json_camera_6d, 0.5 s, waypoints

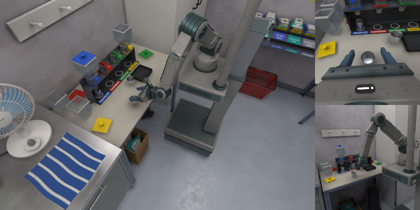R -140 -70 1089, -78 0 62, 43 -72 54, 80. Base. Camera 940, 0 -60 -80
{"arm": {"position": [-0.140, -0.070, 1.089], "rotation": [-0.450, -0.690, -0.567, 0.432, -0.724, 0.537], "gripper": 0.080}, "base": [0.000, 0.000, 0.000]}

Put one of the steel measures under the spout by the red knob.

{"arm": {"position": [-0.157, -0.035, 1.146], "rotation": [-0.451, -0.690, -0.567, 0.433, -0.724, 0.537], "gripper": 0.080}, "base": [0.000, 0.000, 0.001]}
